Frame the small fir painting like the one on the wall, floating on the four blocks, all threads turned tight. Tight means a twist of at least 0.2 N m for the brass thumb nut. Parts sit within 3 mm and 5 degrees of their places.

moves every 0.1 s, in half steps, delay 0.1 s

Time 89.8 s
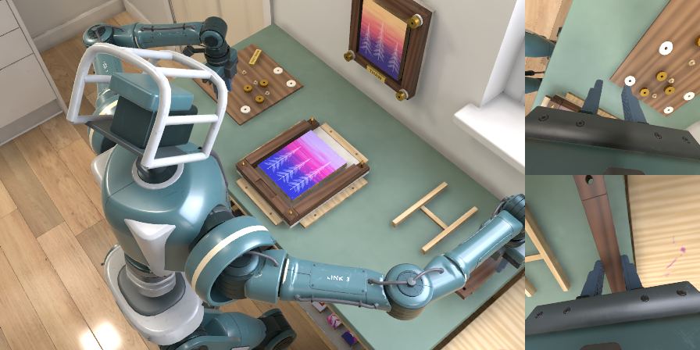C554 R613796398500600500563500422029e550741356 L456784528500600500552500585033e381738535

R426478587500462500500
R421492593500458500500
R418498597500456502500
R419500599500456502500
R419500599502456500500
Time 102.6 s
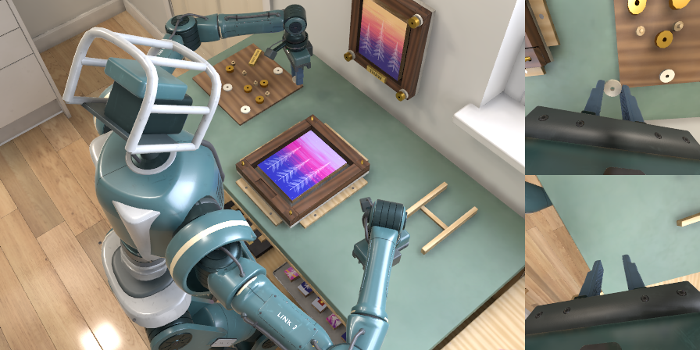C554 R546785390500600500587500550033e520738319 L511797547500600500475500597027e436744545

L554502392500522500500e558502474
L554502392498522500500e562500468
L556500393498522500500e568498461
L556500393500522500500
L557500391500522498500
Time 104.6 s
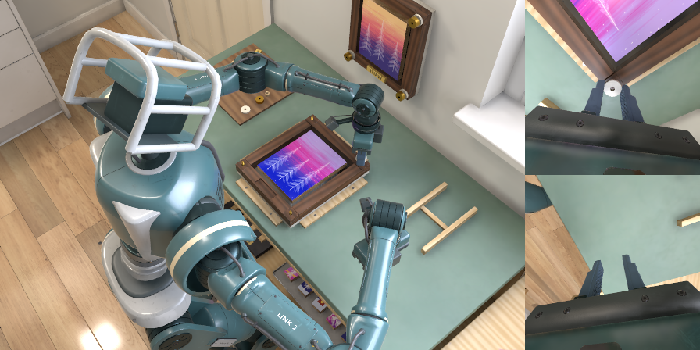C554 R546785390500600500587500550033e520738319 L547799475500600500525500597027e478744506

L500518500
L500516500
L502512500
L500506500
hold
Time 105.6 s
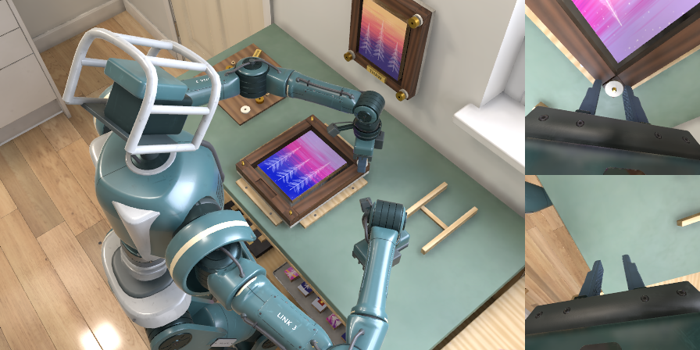C554 R546785389500600501587500550033e520738319 L548803475500600500525500597039e478746505

L500494506
L500474506
L487460511498498500500
L465464526500492500500
L439476546500486500500
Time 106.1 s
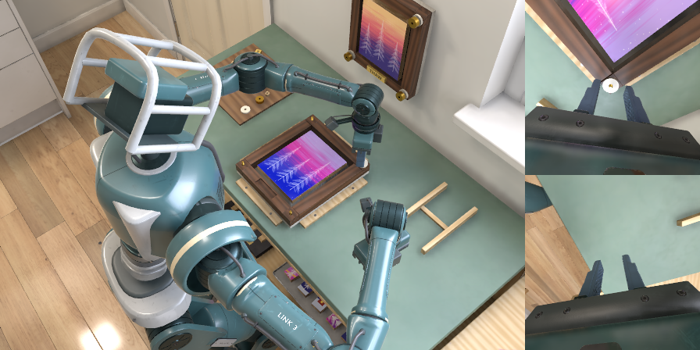C554 R546785390500600501587500550033e520738319 L544797478500600500522500598039e476744511

L418490562500482500500e435496595
L406498571500480502500
L403500572500480502500
L401502572500480502500
L401502574500480502500
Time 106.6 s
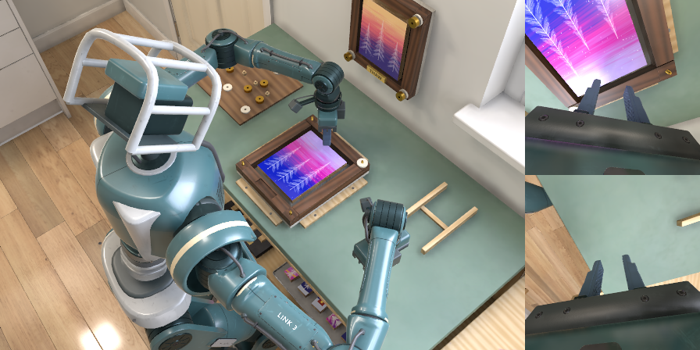C554 R546785390500600501587500550033e520738319 L523795495501600500506500600039e459744531

L400502576500478502500
L401500574500478502500e392496551
L401500572500478502500e388492542
L401502572500478502500e384492533
L403502574501480502500e385492522
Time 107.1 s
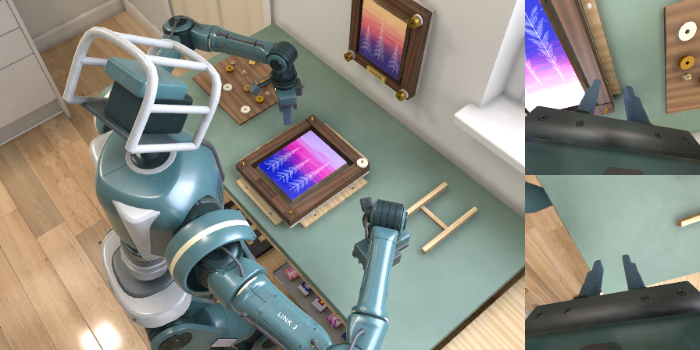C554 R546785390500600501587500550033e520738319 L496795515501600500485501599039e430744547

L403500574501480502500e381490513
L406502571500480500500e382488503
L411504566500480500500e394486494
L431512551500484502500
L464528528
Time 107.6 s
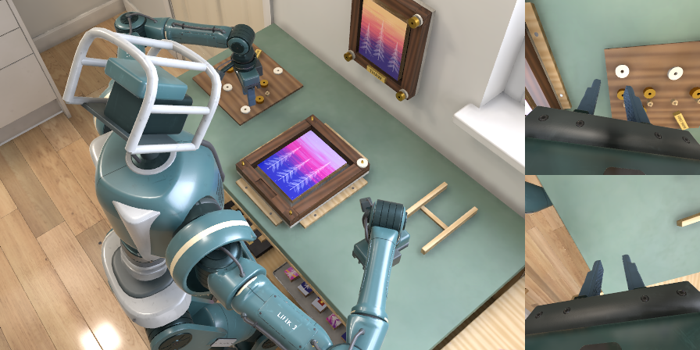C554 R546785390500600501587500550033e520738319 L470796535501600500467500594039e398741550

L487530511500498500500
L497516503
hold
hold
hold
hold
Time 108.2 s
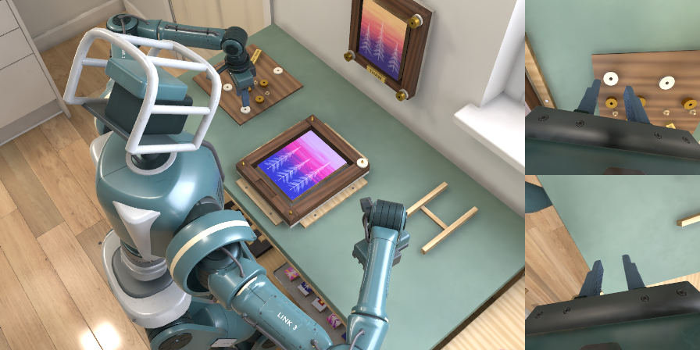C554 R546785390500600500587500550033e520738319 L467801538500600500465500594039e392742549

L502514499
L502528499
L502536499
L503538497
L503532497502498500500
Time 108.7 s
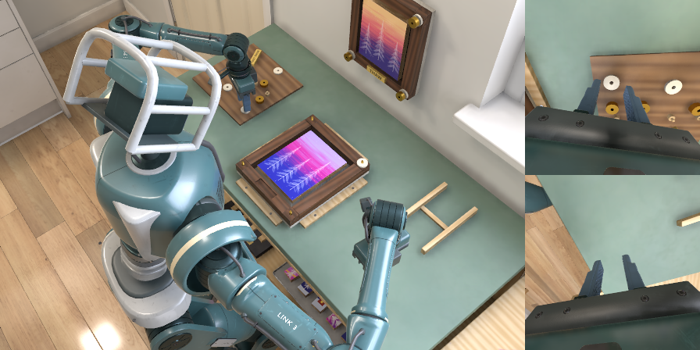C554 R546785390500600500587500550033e520738319 L468807537500600500465501594039e393743549

L500524498
L500512500500500500500
hold
L500500500
hold
L500500500500500500480
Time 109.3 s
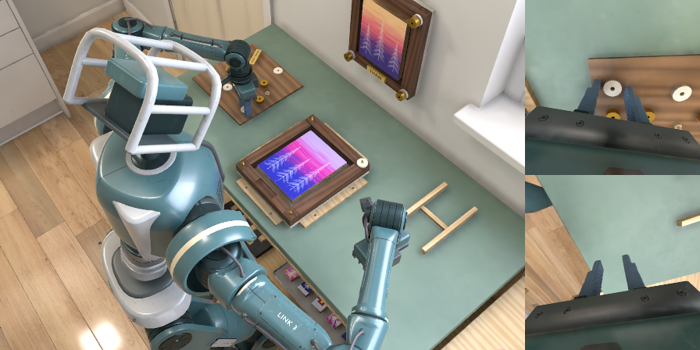C554 R546785390500600500587500550033e520738319 L468811537500600500465500593039e394744549

hold
hold
hold
L500496500
L500478500
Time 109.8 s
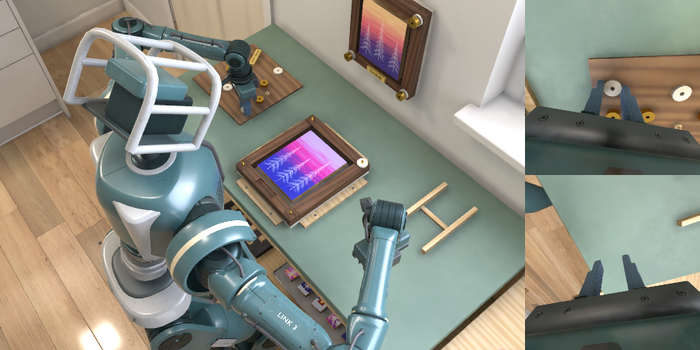C554 R546785390500600500587500550033e520738319 L468811537500600500465500593028e394744549

L500458498
L502446490500504500500
L508446475500508500500
L518458447500516500500
L527474418500526502500
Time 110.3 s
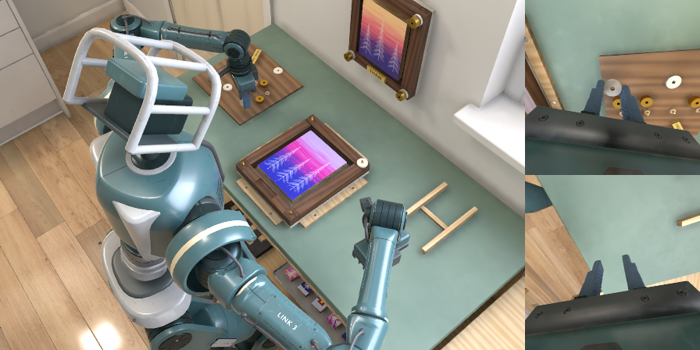C554 R546785390500600500587500550033e520738319 L470798530500600500471500596028e396742550

L534488397500532502500e577506507
L537498386500536500500e592504503
L539500378500538500500
L539500378498538500500
L539500380498538500500
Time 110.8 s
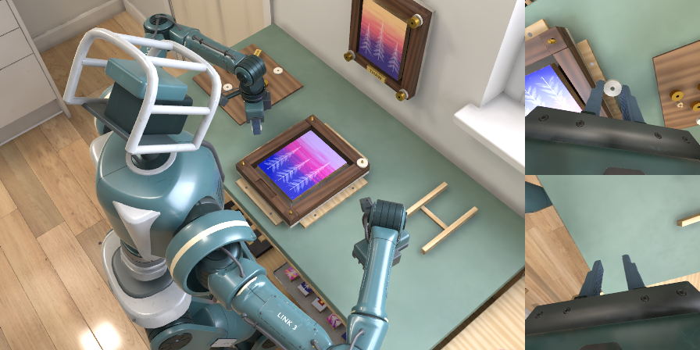C554 R546785390500600500587500550033e520738319 L479797502500600501501499600028e417744550

L539502380498538500500
L539502380500536500500
L539500380500536500500
L539498378498538500500e614498424
L539500378498538500500
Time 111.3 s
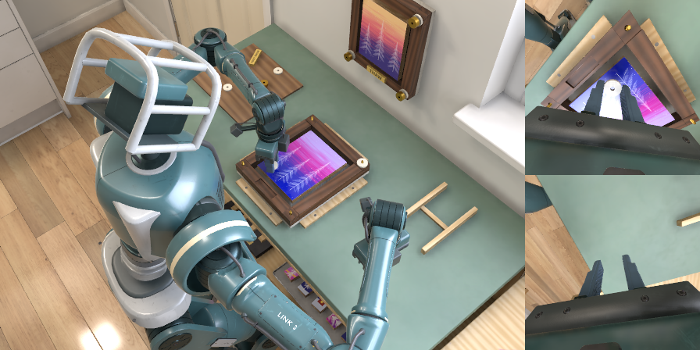C554 R546785390500600500587500550033e520738319 L489797469500600501536500593028e450748537

L538500384498536500500
L535500395498534500500
L526500420498526500500
L518500445499516498500
L509500473499508498500
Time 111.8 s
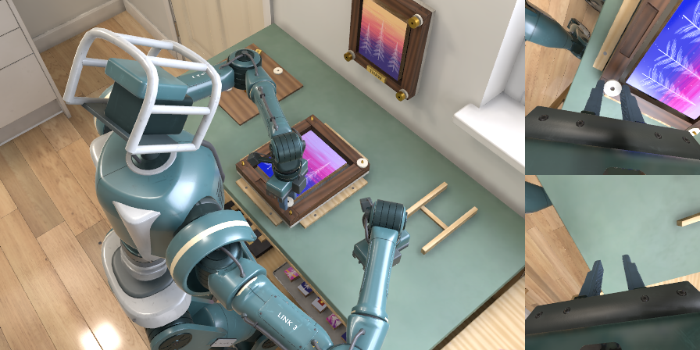C554 R546785390500600500587500550033e520738319 L498797440500600500562500578028e474748512

hold
hold
hold
L503512497
L503522495
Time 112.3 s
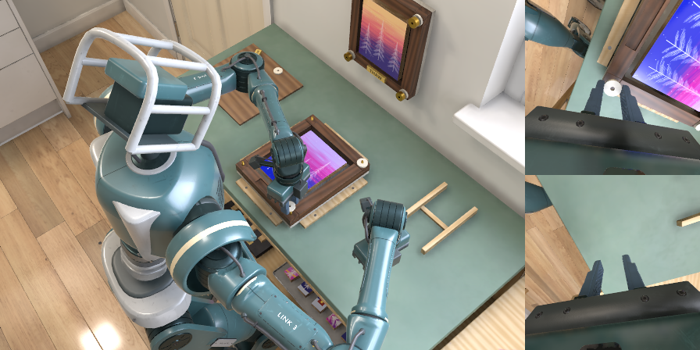C554 R546785390500600500587500550033e520738319 L499798439501600500563500577028e475748511

L501522496
L500518498
L500516498
L500516500
L500510500
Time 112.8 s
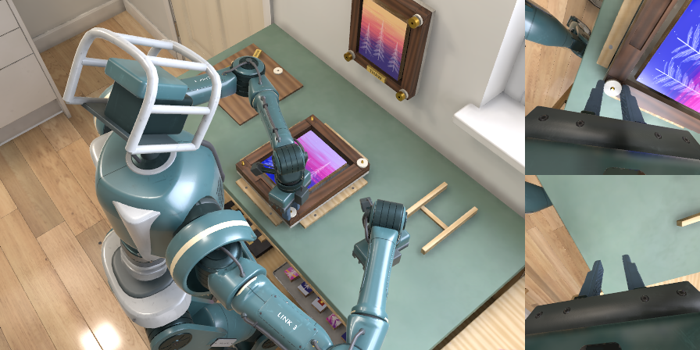C554 R546785390500600500587500550033e520738319 L499803438500600500563500577028e475751510

hold
hold
L500502500501500502511
hold
L500502500500500500500
hold
